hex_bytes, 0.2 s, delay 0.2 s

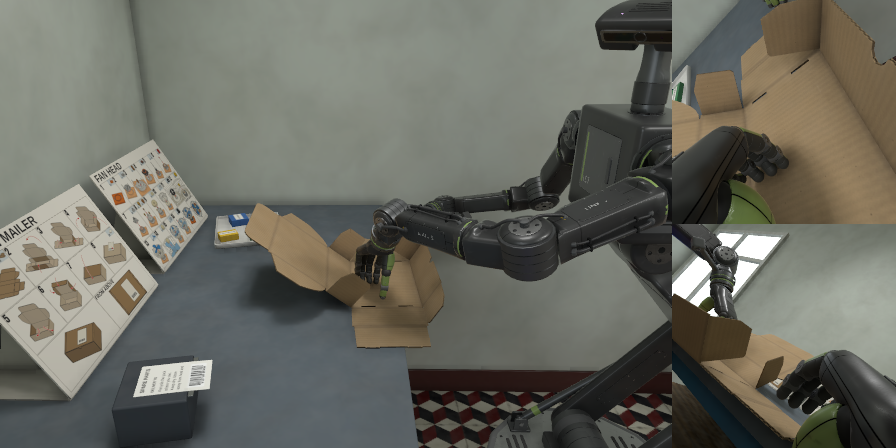R 193 591 1418, -58 59 -57, -42 -81 -41, 50, tips 16 15 125, 21 80 125, 4 79 126, -12 80 122, -28 82 109. L 89 583 1097, -9 99 -10, 18 -8 -98, 69, tips 15 -5 125, 21 -88 125, 4 -89 125, -13 -90 122, -27 -91 109. Base. Camera 605, -1 36 93, 100 2 0

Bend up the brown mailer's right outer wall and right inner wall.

7E58B28E980E7FF7FA7B380080080080080080080080080080080080080080080080080080080080080051A800800800800800800800800800800800800800800800800800800
